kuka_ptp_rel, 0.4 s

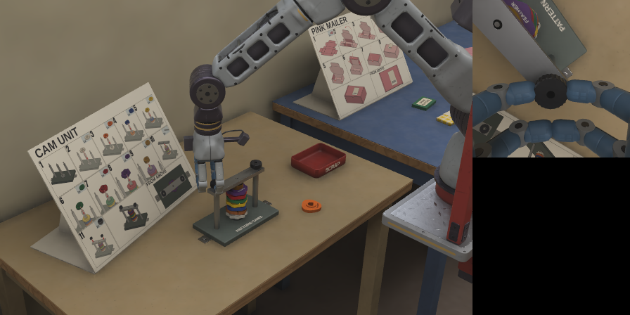R joints -48 40 91 0 49 -95, 697 457 906, 0 0 -100, -80 60 0, 21, tips 18 -18 131, 18 19 131, -18 7 126, -18 -6 126. Torso joints 394. Base. Camera -291 1374 1746, 61 -62 -49, -71 -70 1

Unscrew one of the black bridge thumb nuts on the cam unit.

PTP_REL {A1 -1.20, A2 -1.05, A3 1.84, A4 -0.18, A5 -0.53, A6 -50.17}
GRIP(6.3)
SET_thumb({thumb_x 0.0, thumb_y -8.0, thumb_z 3.4})
SET_index({index_x 0.0, index_y 12.4, index_z 6.6})
SET_middle({middle_x 0.0, middle_y 3.2, middle_z 1.7})
SET_ring({ring_x 0.0, ring_y -3.5, ring_z 1.2})
